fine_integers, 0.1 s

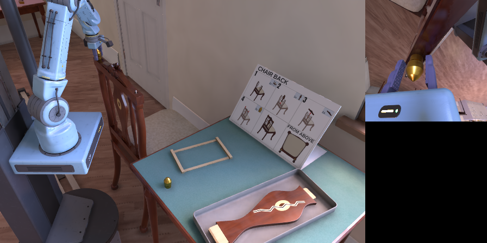R 140 427 980, 0 -1 -100, -19 -98 1, 44. Base. Camera 572 -908 1645, -1 78 -62, 100 1 0
14031,42746,98037,31166,-2910,43,4443,0,0,0

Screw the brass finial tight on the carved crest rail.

14881,42826,97969,31034,4023,-60,4443,-5,6,0
